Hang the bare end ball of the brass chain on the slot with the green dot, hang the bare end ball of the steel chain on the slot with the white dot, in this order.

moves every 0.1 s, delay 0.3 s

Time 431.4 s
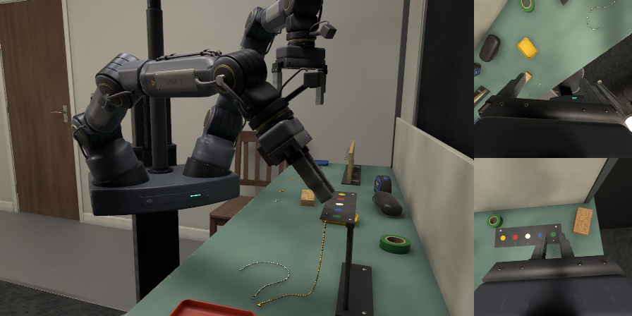C509 R534535377558579479466500406025e439490439 L537502460500600500409500459110e520442537

R471502514502483511500
R469508517502479514500
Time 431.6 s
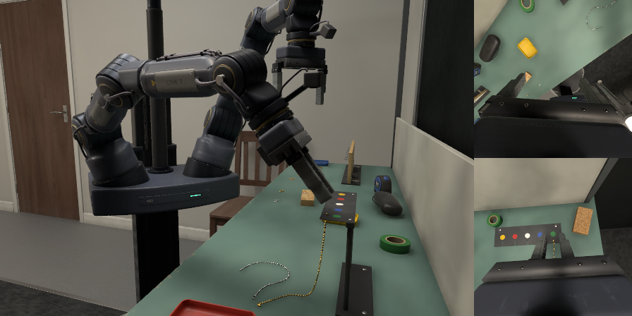C509 R533535377557580480467500406025e439490439 L537502460500600500409500459110e520442537

R470513518502476516500
R472517518501476516500
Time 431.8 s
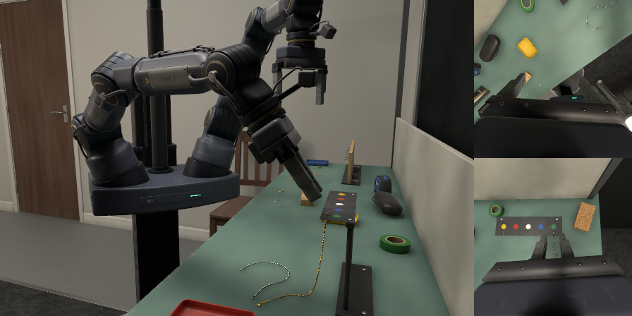C509 R528535379554583486476500403025e437489439 L537502460500600500409500459110e520442537

R474520519499475516500
R475521519497475516500
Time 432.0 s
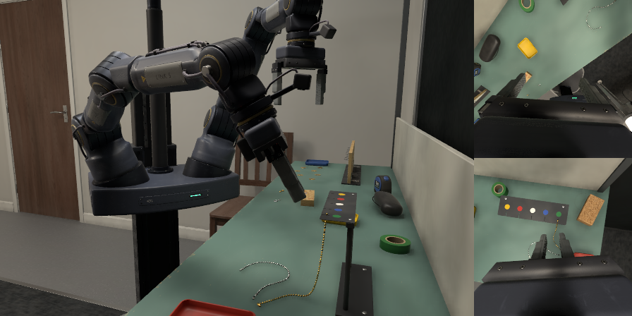C509 R522537382547588495492499400025e436489438 L537502460500600500409500459110e520442537

R477523518496475515500
R478525518495475515500
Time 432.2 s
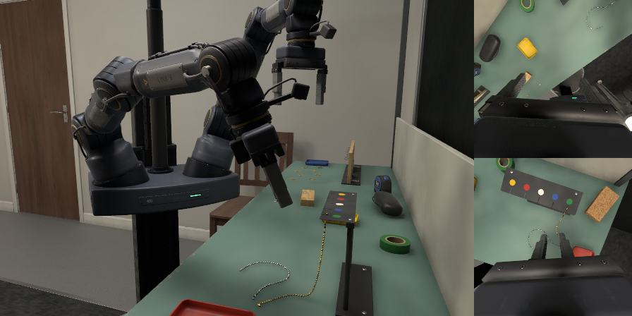C509 R517540386536593503509500400025e438491438 L537502460500600500409500459110e520443537

R478528518494474514500
R480530518493474512500e493492499
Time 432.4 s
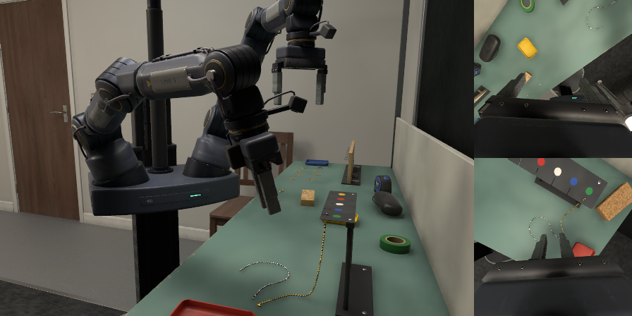C509 R512545390525597506527499404025e439492439 L537502460500600500409500459110e520442537

R481534517494475509500
R483536516495476506500
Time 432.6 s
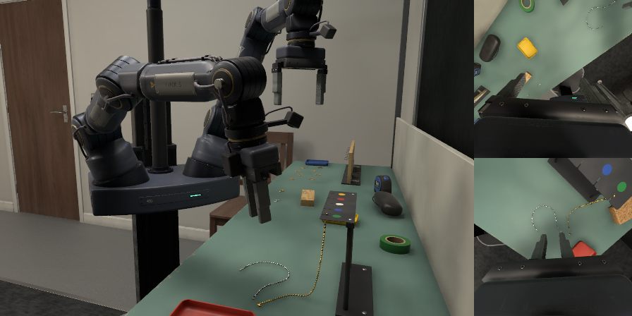C509 R508550393513599506544500410025e439491439 L537502460500600500409500459110e520442537

R487535513497480503500
R490533510499485501500
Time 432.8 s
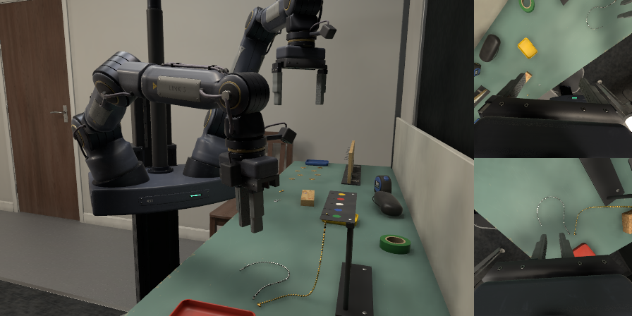C509 R504557397504600503560500420025e438489439 L537502460500600500409500459110e520442537

R493527506500492500500
R496521504
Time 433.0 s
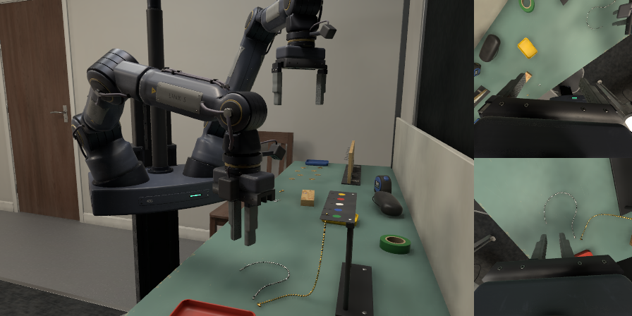C509 R501564400500600500573500431025e435487438 L537502460500600500409500459110e520443537

R498511502
hold
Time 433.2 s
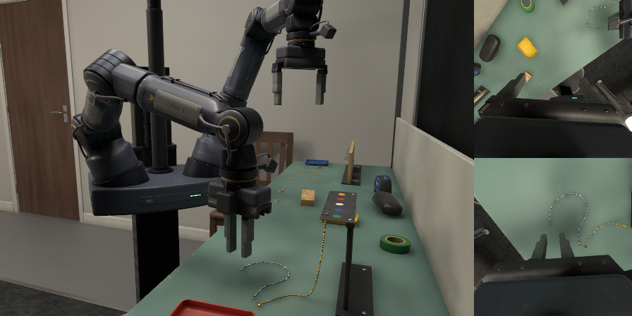C509 R500571401500600500579500439025e434488437 L537502460500600500409500459110e520443537

hold
R500507502500502500497
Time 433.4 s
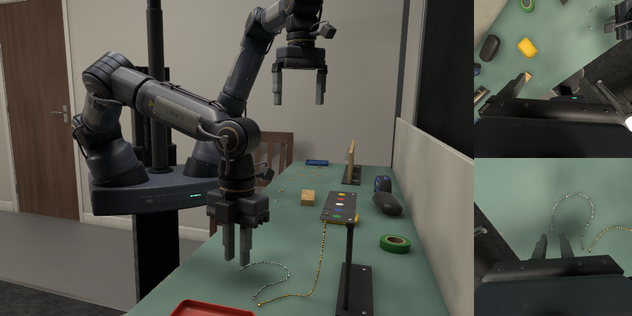C509 R499574402500600500579500439025e434489436 L537502460500600500409500459110e520443537

R500513502500503500500
R499514502
R499509501500501500497
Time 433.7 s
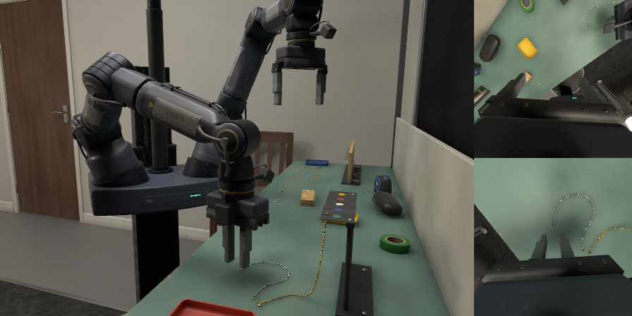C509 R499574402500600500579500439025e434489436 L537502460500600500409500459110e520443537

R499507501500501500497
R499505501500501500497
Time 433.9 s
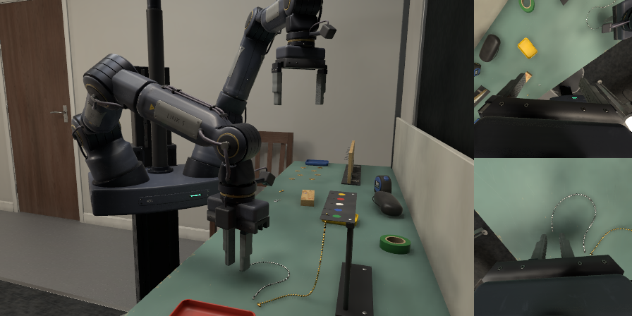C509 R499577402500600500578500437023e434491436 L537502460500600500409500459110e520443537

R499503500500500500497
R499502500500500500497
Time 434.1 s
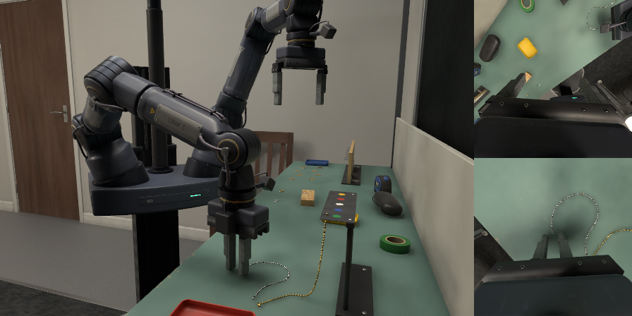C509 R499579402500600500578500437020e435492436 L537502460500600500409500459110e520443537

hold
R498502501
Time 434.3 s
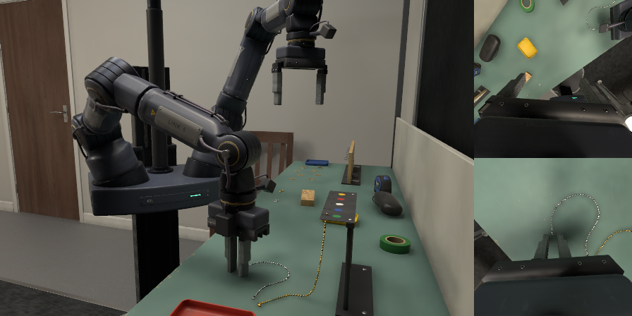C509 R499580402500600500577500436018e435492436 L537502460500600500409500459110e520442537

hold
hold
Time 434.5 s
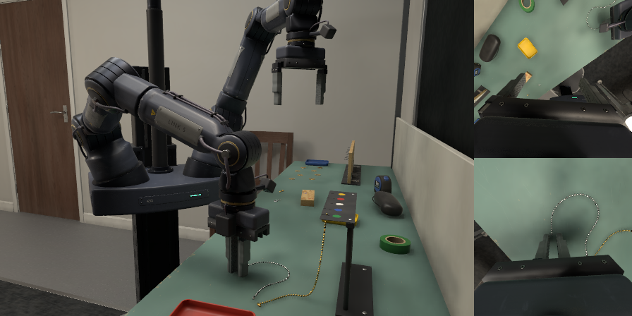C509 R499580402500600500577500437014e435492436 L537502460500600500409500459110e520442537

hold
R498501501500500500494
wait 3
R499501501500500500497
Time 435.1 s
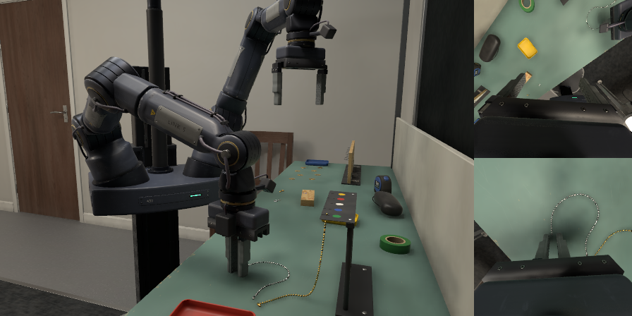C509 R499580402500600500577500436015e435492436 L537502460500600500409500459110e520443537

hold
R499501501500500500497
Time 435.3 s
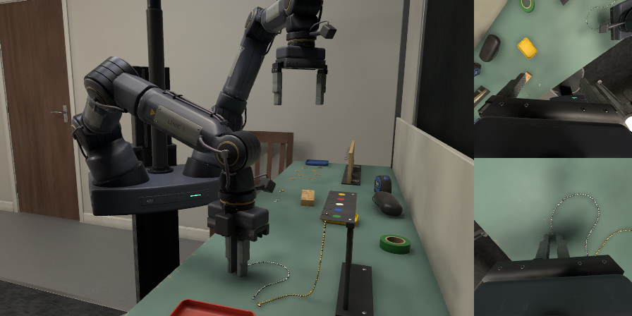C509 R499580402500600500577500436007e435492436 L537502460500600500409500459110e520443537

hold
hold
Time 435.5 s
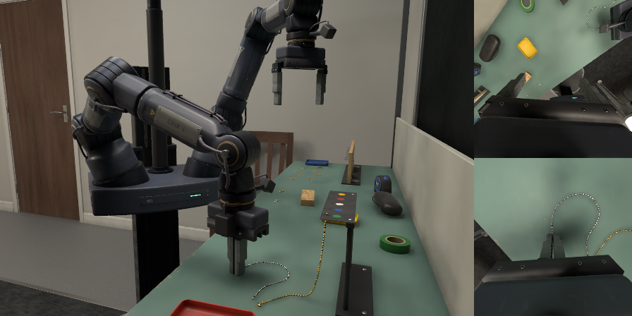C509 R499580402500600500577500436002e435492436 L537502460500600500409500459110e520443537

R499490501500499500500
R499479500500496500500
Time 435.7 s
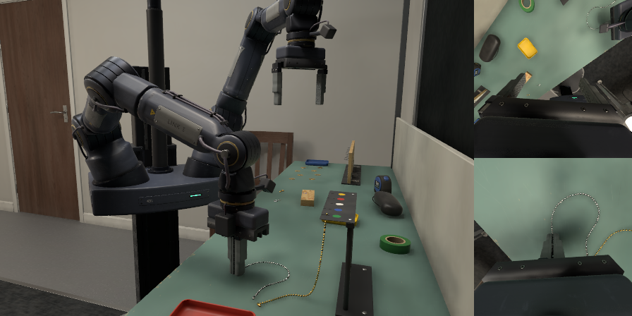C509 R499580402500600500577500436001e435492436 L537502460500600500409500459110e520443537

R501467499498491501500
R502462499496485503500
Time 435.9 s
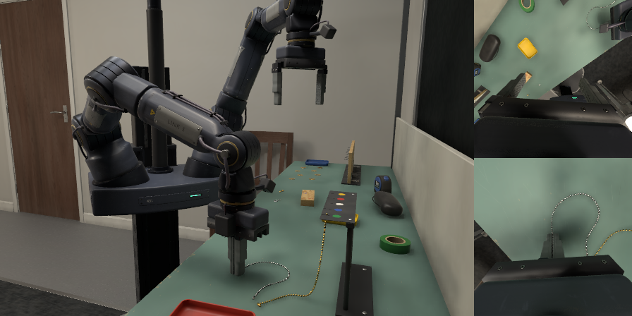C509 R499579402500600500577500436001e435492436 L537502460500600500409500459110e520443537

R505458499491479505500
R507458499487476506500
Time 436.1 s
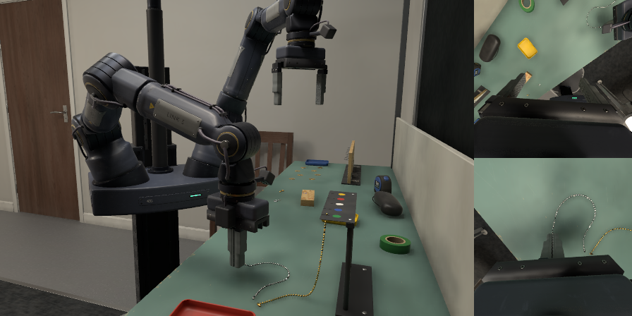C509 R499574402500600500579500439001e434490436 L537502460500600500409500459110e520443537

R508463498485476506500
R509467498484477505500
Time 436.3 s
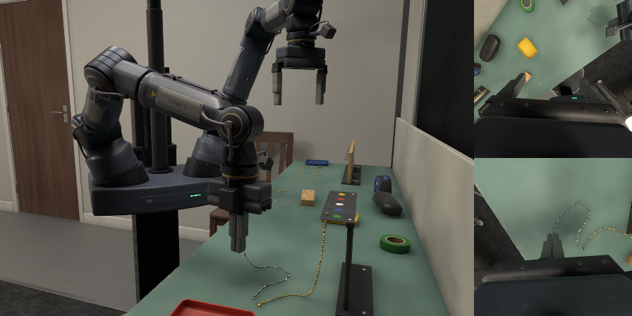C509 R500566402498600496586500449001e434486438 L537502460500600500409500459110e520443537

R510472497483477503500
R512475498483477502500
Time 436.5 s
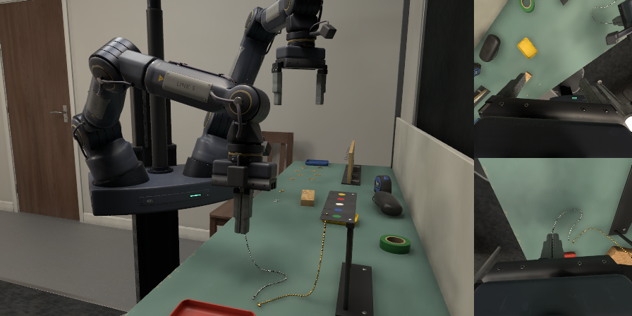C509 R502557402495599485594500465001e435481442 L537502460500600500409500459110e520443537

R512479498483477500500
R514480498482476499500
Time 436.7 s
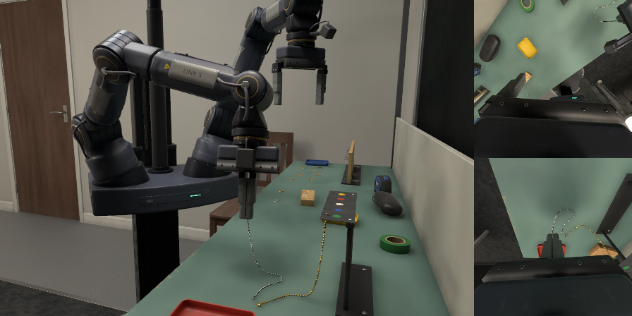C509 R504550401495596473598500482001e436477445 L537502460500600500409500459110e520443537

R513483497482477497500
R514485498482477496500e487486505
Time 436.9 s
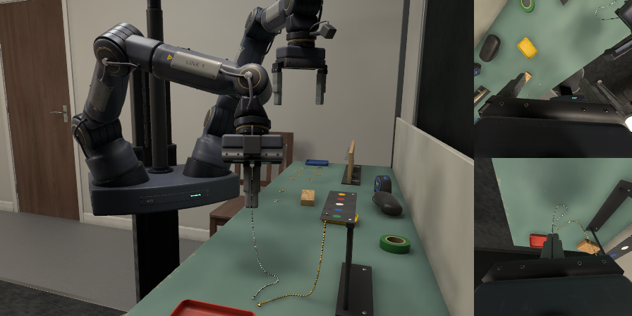C509 R507546400499592461600500498001e436473448 L537502460500600500409500459110e520443537

R514488497483477494500e485487503
R515490497483476493500e486488503
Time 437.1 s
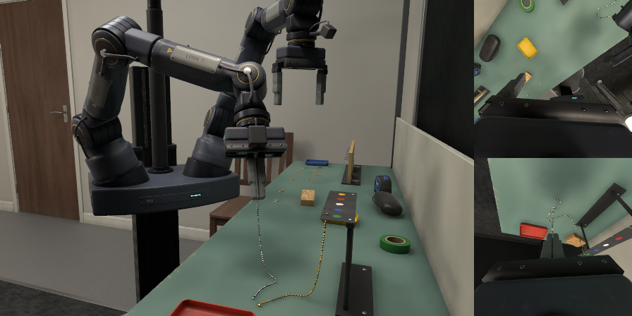C509 R510542400508586450599500515001e434468451 L537502460500600500409500459110e520443537

R516492497483476491500e487490503
R516494497484477490500
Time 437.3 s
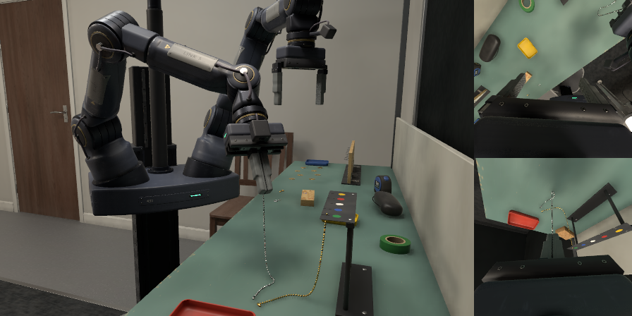C509 R513538399519579442595500531001e432465452 L537502460500600500409500459110e520443537

R514496497487479489500
R513499498489480490500e487506486
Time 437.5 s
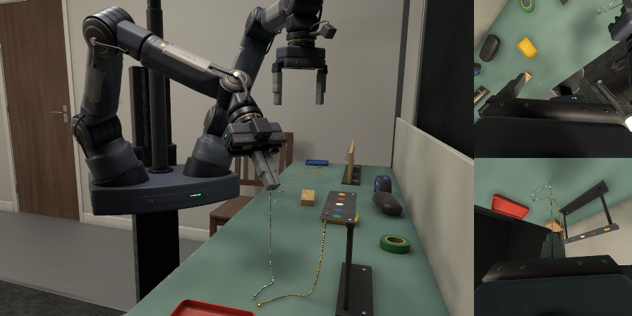C509 R516536398533570437588501547001e429462453 L537502460500600500409500459110e520442537

R513502499490480489500e478522467
R515503498490480488500e468540451
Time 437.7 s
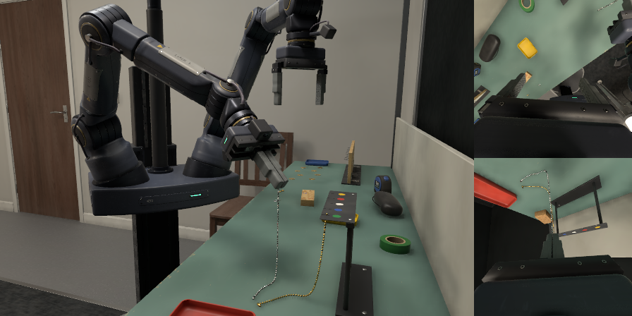C509 R520535397548560436579501561001e427461453 L537502460500600500409500459110e520443537

R515503497490480487500e464555446
R514502497492482487500e466563452
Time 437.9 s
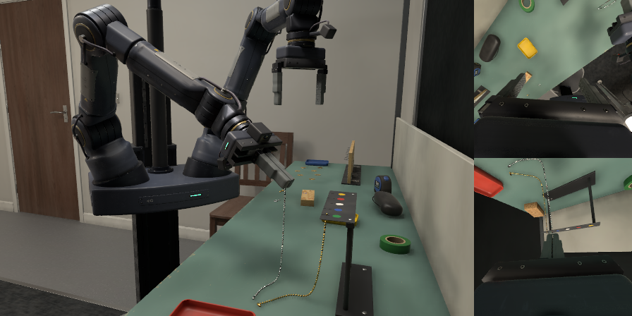C509 R522535397561552440570500571001e424462451 L537502460500600500409500459110e520442537

R513504498493483488500e465580455
R513504496494485489500e470590463
